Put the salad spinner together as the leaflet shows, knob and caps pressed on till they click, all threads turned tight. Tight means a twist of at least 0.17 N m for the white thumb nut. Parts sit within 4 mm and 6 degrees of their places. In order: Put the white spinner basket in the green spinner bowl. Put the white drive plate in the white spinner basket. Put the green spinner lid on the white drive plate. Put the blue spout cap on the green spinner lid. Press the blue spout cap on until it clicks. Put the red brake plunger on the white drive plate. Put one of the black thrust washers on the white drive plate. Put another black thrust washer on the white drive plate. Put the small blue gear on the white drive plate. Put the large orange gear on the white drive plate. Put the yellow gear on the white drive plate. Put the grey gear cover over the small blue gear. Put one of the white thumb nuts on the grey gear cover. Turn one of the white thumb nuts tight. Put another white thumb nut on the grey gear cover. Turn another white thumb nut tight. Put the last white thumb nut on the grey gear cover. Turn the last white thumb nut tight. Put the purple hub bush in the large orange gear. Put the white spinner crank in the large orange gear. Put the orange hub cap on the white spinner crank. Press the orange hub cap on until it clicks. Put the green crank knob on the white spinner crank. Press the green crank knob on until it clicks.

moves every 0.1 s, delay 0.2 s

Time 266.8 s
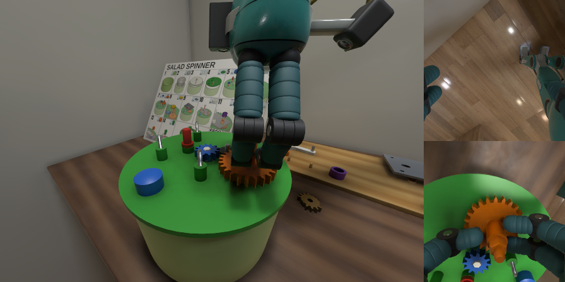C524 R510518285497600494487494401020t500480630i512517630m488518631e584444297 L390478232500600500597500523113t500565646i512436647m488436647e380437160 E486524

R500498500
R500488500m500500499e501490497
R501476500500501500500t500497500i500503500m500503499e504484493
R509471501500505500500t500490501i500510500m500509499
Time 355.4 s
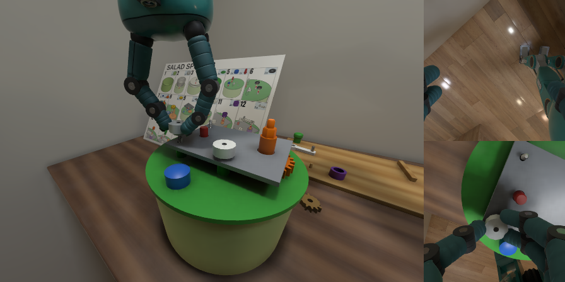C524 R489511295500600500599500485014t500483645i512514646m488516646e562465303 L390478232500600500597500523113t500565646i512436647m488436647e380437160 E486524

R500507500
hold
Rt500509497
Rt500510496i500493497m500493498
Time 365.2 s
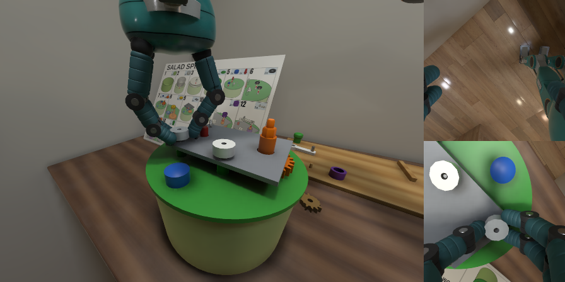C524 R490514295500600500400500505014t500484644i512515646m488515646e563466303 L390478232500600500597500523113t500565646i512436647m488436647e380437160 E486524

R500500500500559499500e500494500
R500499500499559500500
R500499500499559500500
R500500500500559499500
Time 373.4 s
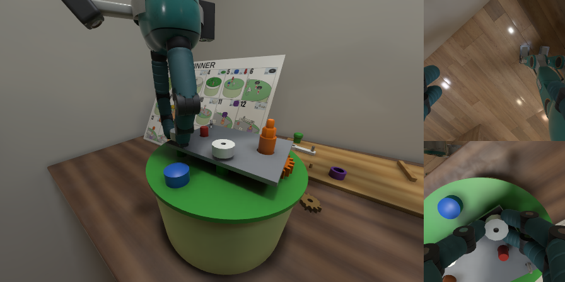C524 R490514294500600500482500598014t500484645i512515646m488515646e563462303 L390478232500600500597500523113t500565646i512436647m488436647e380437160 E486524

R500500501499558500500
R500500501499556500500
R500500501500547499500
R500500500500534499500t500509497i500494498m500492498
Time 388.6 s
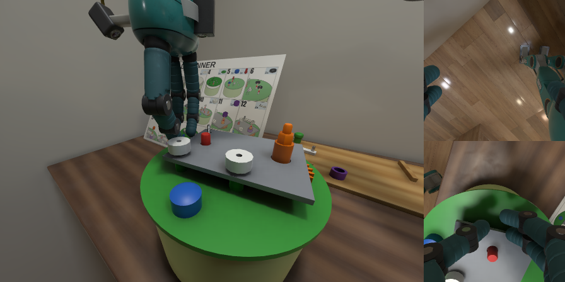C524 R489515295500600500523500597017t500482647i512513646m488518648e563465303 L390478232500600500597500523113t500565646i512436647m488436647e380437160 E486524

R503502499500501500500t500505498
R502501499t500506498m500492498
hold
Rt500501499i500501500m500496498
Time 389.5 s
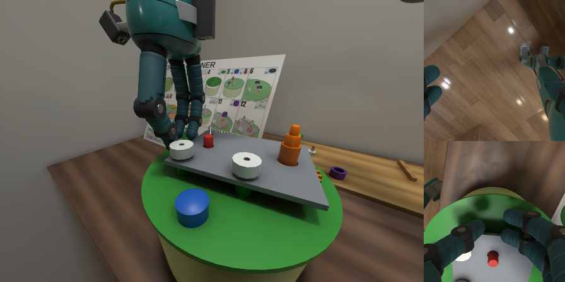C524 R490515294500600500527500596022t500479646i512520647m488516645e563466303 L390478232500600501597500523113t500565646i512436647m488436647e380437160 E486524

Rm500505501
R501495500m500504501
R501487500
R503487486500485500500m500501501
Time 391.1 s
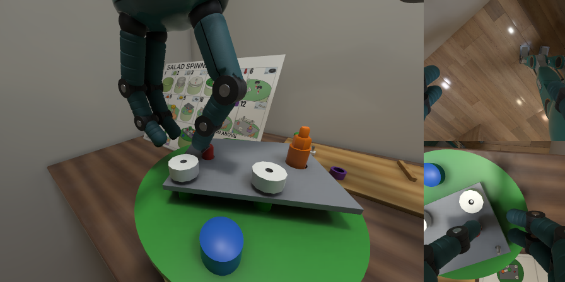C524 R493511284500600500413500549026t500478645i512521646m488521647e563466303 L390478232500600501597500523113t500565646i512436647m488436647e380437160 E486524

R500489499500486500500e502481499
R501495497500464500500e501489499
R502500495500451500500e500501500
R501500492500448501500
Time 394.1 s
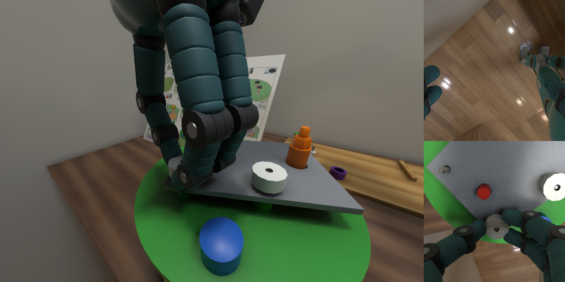C524 R494514277500600500569500427015t500484645i512516646m488516647e562465303 L390478232500600500597500523113t500565646i512436647m488436647e380437160 E486524

R494500509500507500500
R492499511500508500500
R492500511500508500500
R493500511500508501500
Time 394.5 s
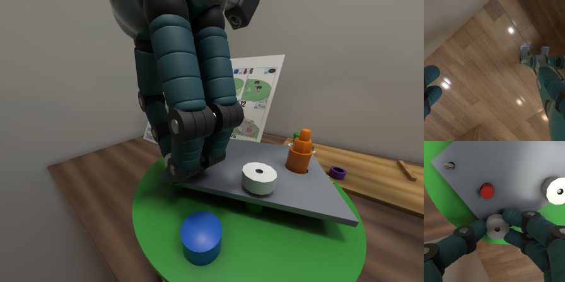C524 R491514280501600500560500420015t500484644i512516646m488516646e561465303 L390478232500600501597500523113t500565646i512436647m488436647e380437160 E486524

R494499511500508501500
R494500509501507500500
R495500507501505500500
R496499506500504500500
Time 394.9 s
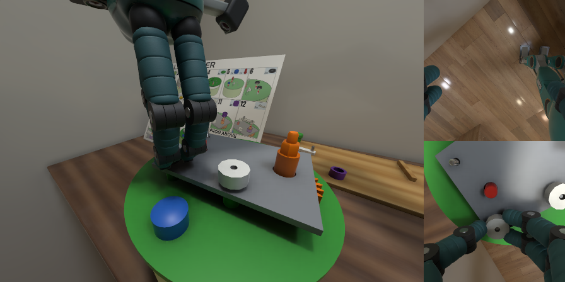C524 R489514284500600500551500414015t500484644i512516646m488516646e560465303 L390478232500600501597500523113t500565646i512436647m488436647e380437160 E486524

hold
R499500502
hold
hold
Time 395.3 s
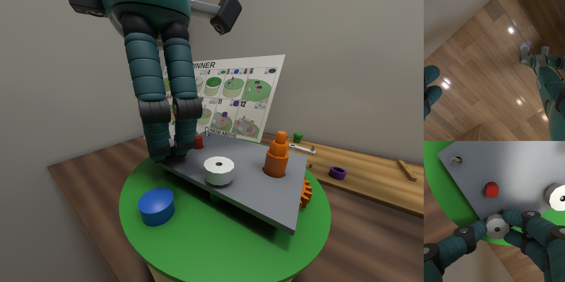C524 R488514286500600500547500412015t500484644i512516646m488516646e559465303 L390478232500600501597500523113t500565646i512436647m488436647e380437160 E486524

R500500501500525500500
R500500501500550500500
R500501501500558500500
R500501501500559500500
R500502501500559499500e501494500
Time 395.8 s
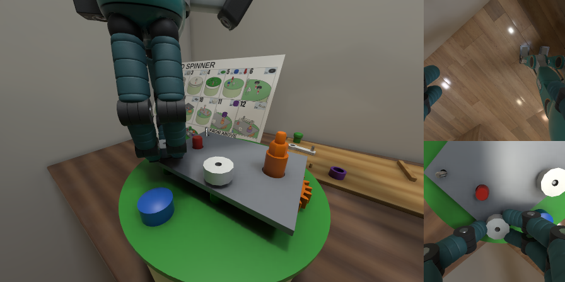C524 R488514286500600500491500400015t500484644i512516646m488517646e559464303 L390478232500600501597500523113t500565646i512436647m488436647e379437160 E486524

R500502501500557499500
R500502501500546500500
R500502501500534500500
R499502501500529500500
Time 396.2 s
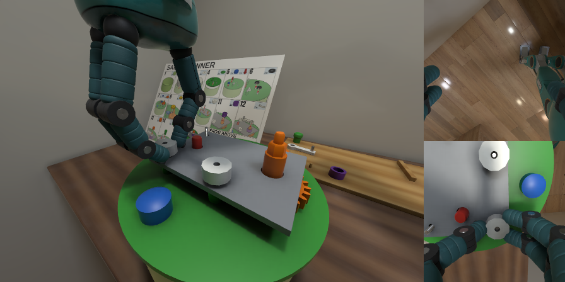C524 R488514286500600500422500437015t500484644i512516646m488516646e560462303 L390478232500600501597500523113t500565646i512436647m488436647e379437160 E486524

R499502501500528500500
R500502501500527500500
R500502501500525499500
R500502502500516499500
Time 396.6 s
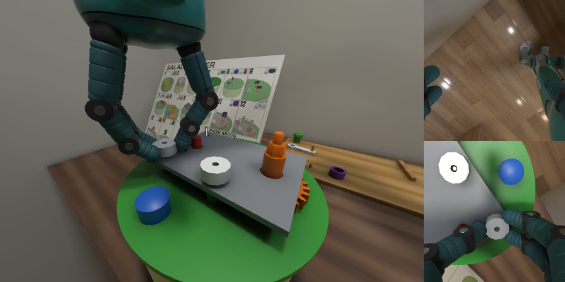C524 R488514285500600500403500475015t500484644i512516646m488516646e560462303 L390478232500600500597500523113t500565646i512436647m488436647e379437160 E486524

R500502502500506500500
hold
R500502502500501500500
hold
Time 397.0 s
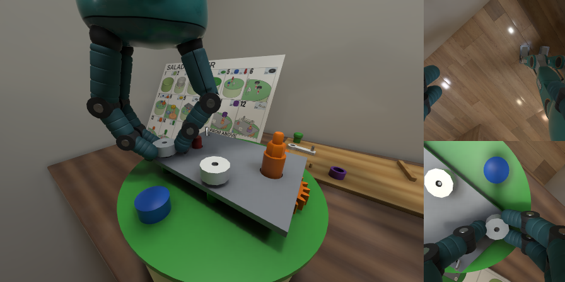C524 R488514285500600500401500489014t500484644i512515646m488516646e560462303 L390478232500600501597500523113t500565646i512436647m488436647e380437160 E486524

R500502501500502500500
R500502501500511500500
R501502501500521499500
R501502501500525499500
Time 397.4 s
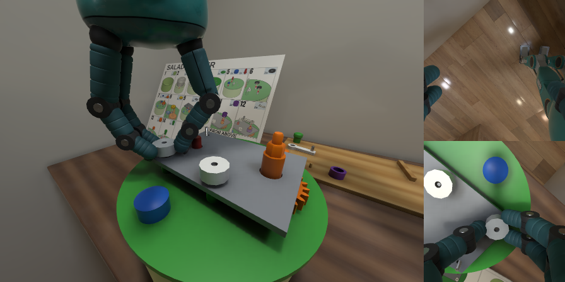C524 R488514285500600500400500500014t500484644i512515646m488516646e560462303 L390478232500600501597500523113t500565646i512436647m488436647e379437160 E486524

R500502501500524500500
R501502501500515500500
hold
hold
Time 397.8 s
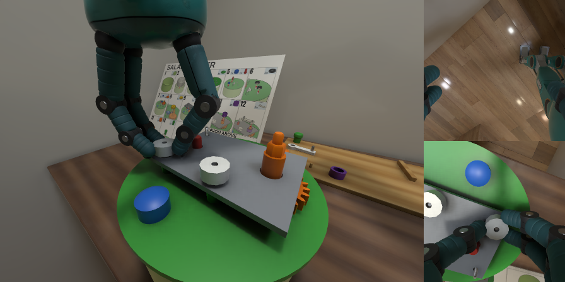C524 R488514285500600500404500526014t500484644i512514645m488516646e560461303 L390478232500600501597500523113t500565646i512436647m488436647e380437160 E486524

R501501502500510500500
R501501501500518500500
R501502501500521499500e500496499
R501502501499520499500
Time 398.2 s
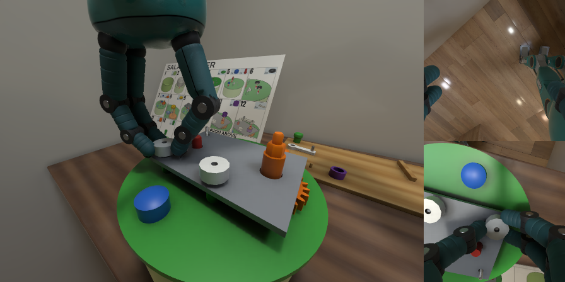C524 R488514285499600501409499542013t500485644i512514645m488516646e560461303 L390478232500600501597500523113t500565646i512436647m488436647e380437160 E486524

R501501501499513500500
R501501501500505500500
hold
hold
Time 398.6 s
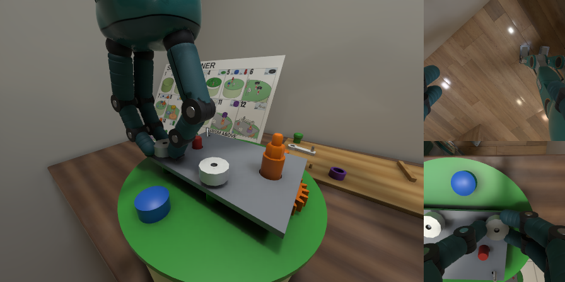C524 R488514285500600500417500555013t500485644i512514645m488516646e560460303 L390478232500600500597500523113t500565646i512436647m488436647e379438160 E486524

R501501501500509499500
R501501501500518499500
R501501500500521500500
R502501500500520500500
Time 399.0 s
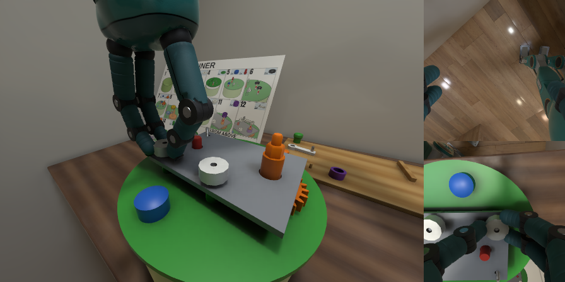C524 R488514285500600500424500565013t500485644i512513645m488516646e559460303 L390478232500600501597500523113t500565646i512436647m488436647e380438160 E486524

R502501501499513500500
hold
R502501500500502499500t500515493i500491496m500484494
hold
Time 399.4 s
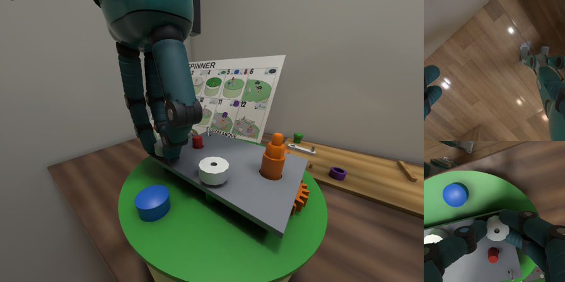C524 R488514285500600500437500578013t500485644i512513645m488517646e560460303 L390478232500600501597500523113t500565646i512436647m488436647e380438160 E486524

hold
Rt500511495i500493497m500488496
Rt500504499i500498499m500496499
Rt500499500i500501500m500501500
Rt500498500i500502500m500502500
Rt500497500i500503500m500502500
hold
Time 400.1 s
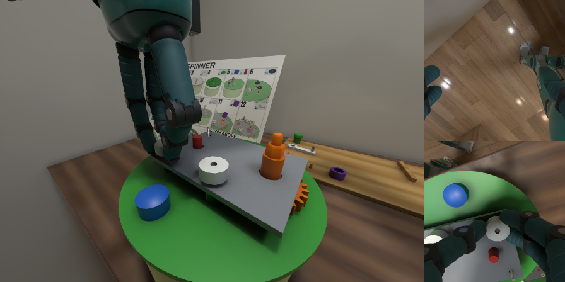C524 R488514285500600500438500578017t500483644i512514645m488519646e560459303 L390478232500600501597500523113t500565646i512436647m488436647e380438160 E486524

hold
R501501500
R501499500
R501491500
R502481499500501500500
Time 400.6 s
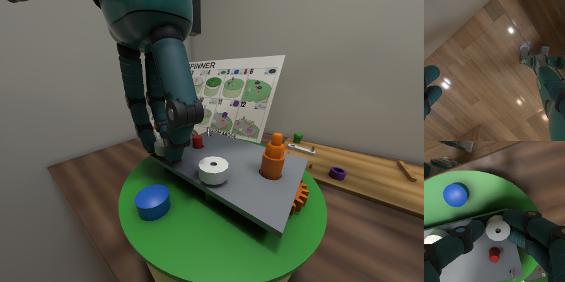C524 R488514285500600500438500579020t500481645i512517645m488520646e560459303 L390478232500600500597500523113t500565646i512436647m488436647e380438160 E486524

R509481493500505500500m500499500
R518487486500510500500t500499500i500502500
R526494480500517500500t500498501i500503501m500501500
R529499477499520500500t500498501i500503501m500501500
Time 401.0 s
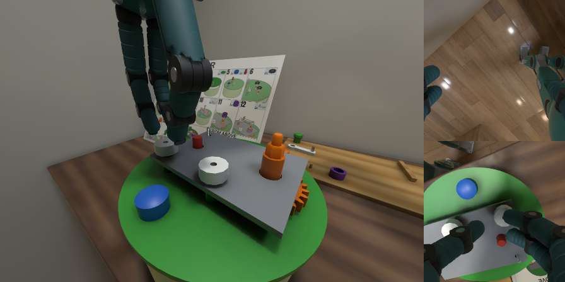C524 R493507281500600501448499585021t500481645i512518645m488520646e563455302 L390478232500600501597500523113t500565646i512436647m488436647e380438160 E486524

R520506484499514500500t500498501
R509510493
R502508498t500499500i500501500
R500503500500501500500
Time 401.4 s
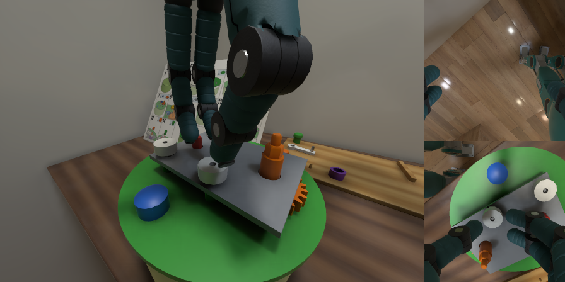C524 R501510275500600500462500593025t500479646i512520646m488521646e570455302 L390478232500600500597500523113t500565646i512436647m488436647e379438160 E486524

hold
hold
R500508499
R499514499t500504500i500497500m500496500
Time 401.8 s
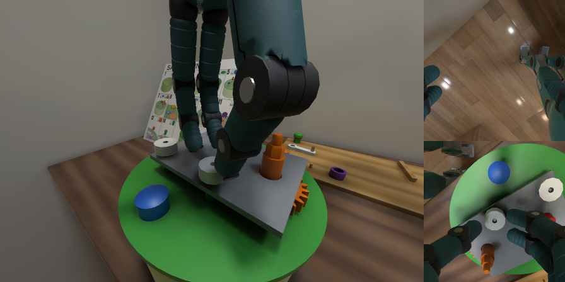C524 R501510275500600500463500593025t500478645i512521646m488521646e570455302 L390478232500600501597500523113t500565646i512436647m488436647e379438160 E486524

R499511500t500505500i500496500
Rt500505500m500496500
R500500500t500499500i500496500m500496500
Rt500501499i500499500m500499500
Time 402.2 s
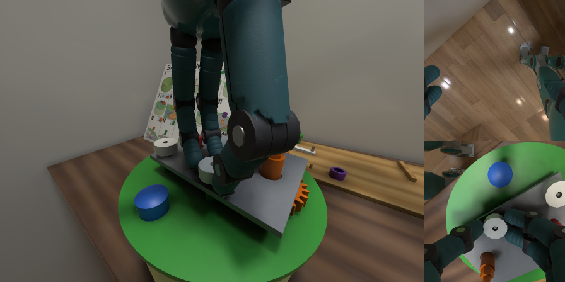C524 R500514275500600500463500593019t500481646i512517646m488517646e569458302 L390478232500600501597500523113t500565646i512436647m488436647e379438160 E486524

Rt500508497i500496498m500496498
Rt500516494i500491497m500491497
Rt500521491i500487495m500487495
R500500500500501500500t500519492
R500501501500509500500m500487495
R500502501500518499500e499496500
R500502501500522499500
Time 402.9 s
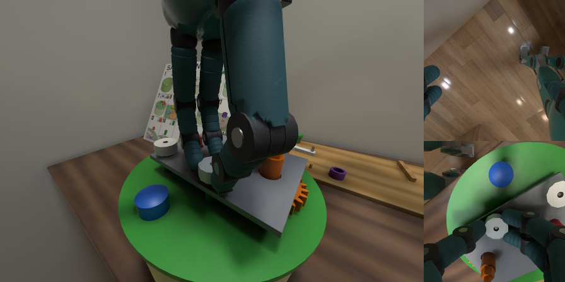C524 R500514275500600500468500595015t500483645i512515646m488516646e569458302 L390478232500600501597500523113t500565646i512436647m488436647e379438160 E486524

R500502501500522500500
R500502501500514500500
hold
Ri500491497m500486495
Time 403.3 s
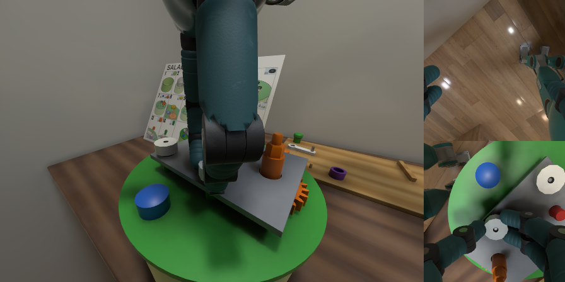C524 R500514275500600500495500600014t500484645i512513645m488516646e569456302 L390478232500600500597500523113t500565646i512436647m488436647e380437160 E486524

hold
R501501500500502500500
R501501500500510500500
R500502501499519500500
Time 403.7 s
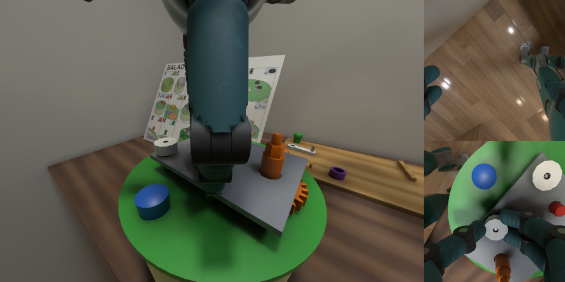C524 R500514275500600500497500600013t500484645i512513645m488516646e569456302 L390478232500600500597500523113t500565646i512436647m488436647e380437160 E486524

R500502501499523499500
R501501501500522499500
R501501500500514500500
hold
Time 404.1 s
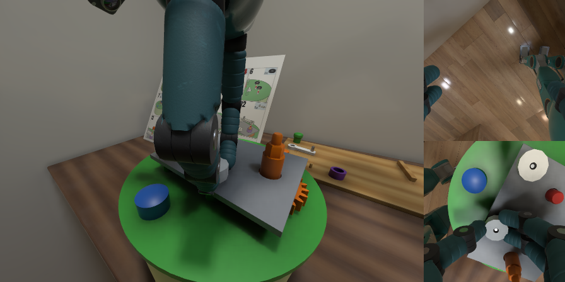C524 R500514275500600500529500596013t500484645i512512645m488516646e569455302 L390478232500600500597500523113t500565646i512436647m488436647e380437160 E486524

hold
R501501500500511499500
R501501500500520499500
R501501500500523500500
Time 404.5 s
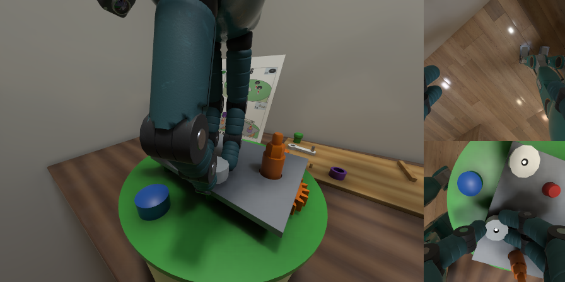C524 R500514275500600500540500592013t500484645i512512645m488516646e569455302 L390478232500600500597500523113t500565646i512436647m488436647e380437160 E486524

R501501500500523500500
R502501500500515499500i500494498m500484494
hold
hold
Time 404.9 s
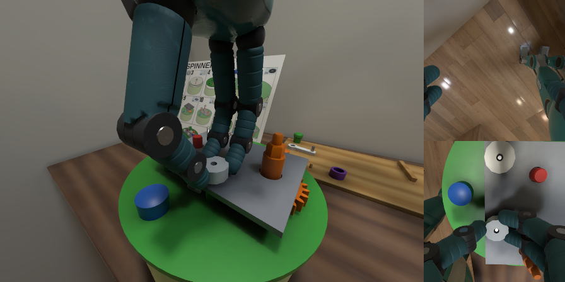C524 R500514275500600500561500580013t500484645i512512645m488516646e569454302 L390478232500600500597500523113t500565646i512436647m488436647e380437160 E486524

E499500
E492500
E484500
E482500
hold
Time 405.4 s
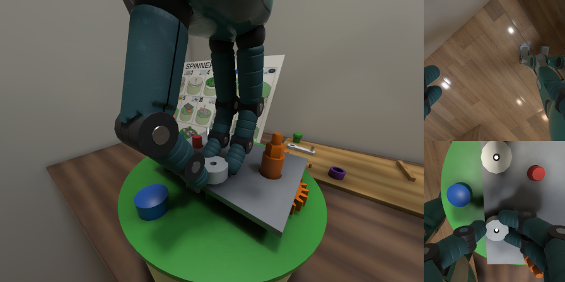C524 R498514275500600500559499581013t500484645i512512645m488516646e567454304 L390478229500600500597500526113t500565646i512436647m488436647e382437156 E484524

hold
hold
hold
hold
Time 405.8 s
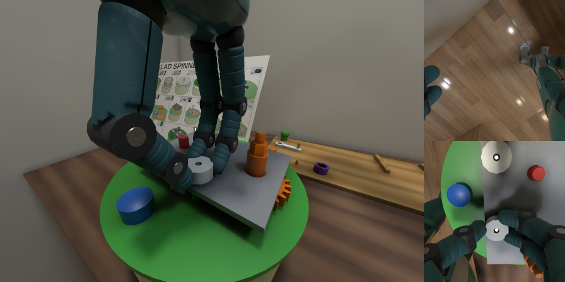C524 R496514275500600501555499583014t500484645i512512645m488517646e563454307 L390478224500600500595500530113t500565646i512436647m488436647e385437151 E482524

hold
hold
Rt500509497i500497499m500492497
Rt500499500i500499500m500499500
Rt500499500i500502500m500501500
Rt500498500i500503500m500502500
Rt500498500i500505500m500503500
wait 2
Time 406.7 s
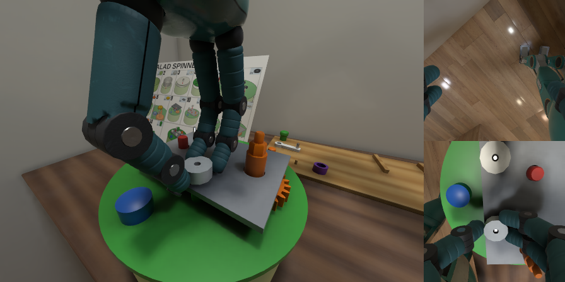C524 R496514275500600500556499583019t500481645i512514645m488519646e563454307 L390478224500600500595500530113t500565646i512436647m488436647e385437151 E482524

hold
R500494500i500501500
R500483500
R505474503500497501500t500497500i500505501m500503500
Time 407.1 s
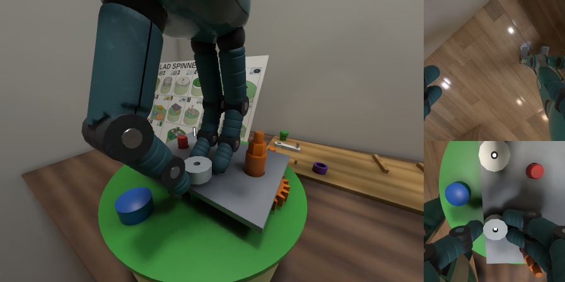C524 R497512275501600500556499583021t500480645i512517645m488520646e563453307 L390478224500600500595500530113t500565646i512436647m488436647e385437151 E482524

R516469508500493501500t500496500
R529472513500488500500i500505501m500503500
R539481518500484500500t500498500i500503501
R544490521499482500500
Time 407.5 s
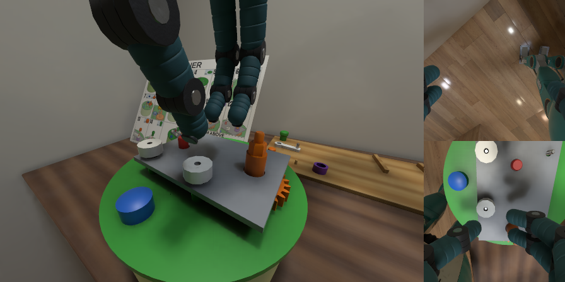C524 R506500279500600501544500590029t500476645i512522646m488523646e573448304 L390478224500600501595500530113t500565646i512436647m488436647e385437151 E482524

R546494521500480499500
R547498519500478499500e554501478
R548502516500477500500
R549505513500475500500
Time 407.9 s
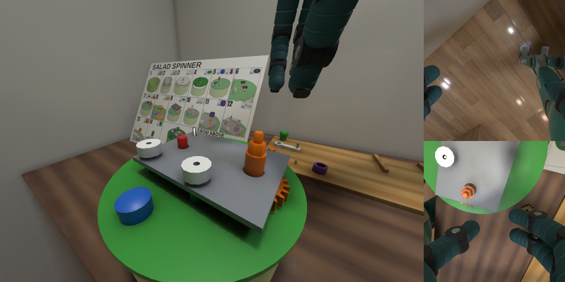C524 R524498287500600500518500598030t500476645i512523646m488523646e597448297 L390478224500600501595500530113t500565646i512436647m488436647e385437151 E482524

R550509511500474500500
R549512509501473500500
R548514507501472500500
R548515505500472500500
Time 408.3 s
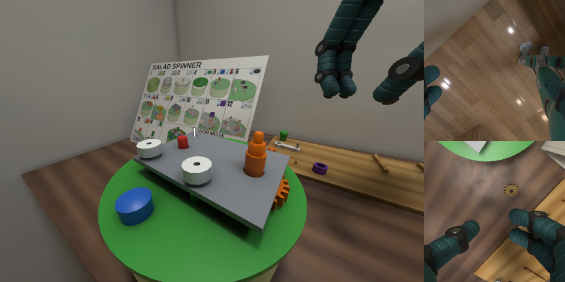C524 R546502291500600500480500598030t500476645i512523646m488523646e620449280 L390478224500600501595500530113t500565646i512436647m488436647e385437151 E482524

R548516504500472500500
R548517504501472500500
R549517504501472500500
R549517503501473500500
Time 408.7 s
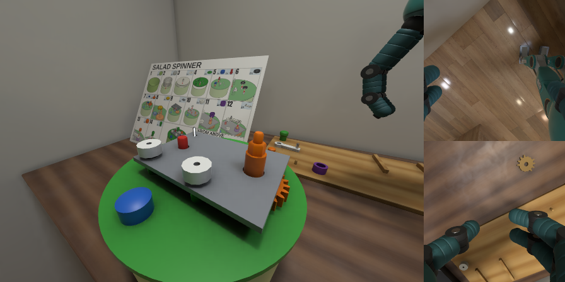C524 R568509293500600500441500581030t500476645i512523646m488523646e632443257 L390478224500600501595500530113t500565646i512436647m488436647e385437151 E482524

R548517503501474500500e504486463
R548517504501474499500
R548517504501475499500
R549519504500477500500
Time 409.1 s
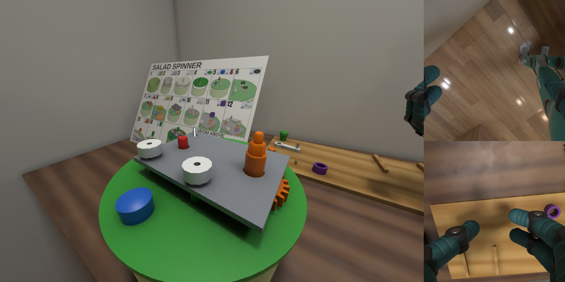C524 R592517294500600500412500548030t500476645i512523646m488523646e634436240 L390478224500600501595500530113t500565646i512436647m488436647e385438151 E482524

R548520504501479500500
R546522503501481499500
R542526503501483499500
R532528502500487499500
